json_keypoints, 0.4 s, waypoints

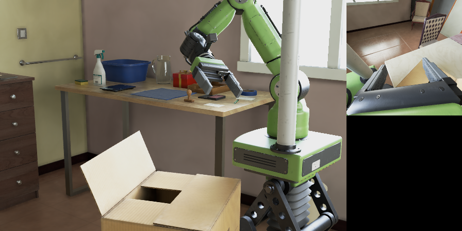R 63 302 512, -80 36 -49, 31 93 18, 94. Camera -740 1397 742, 65 -72 -22, -74 -67 0
{"arm": {"points": [158.1, 259.5, 571.0, 44.9, 249.2, 502.3, 80.4, 355.7, 522.5]}}

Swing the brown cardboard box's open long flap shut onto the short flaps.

{"arm": {"points": [169.1, 265.9, 570.1, 62.2, 275.4, 504.8, 87.2, 344.2, 516.0]}}
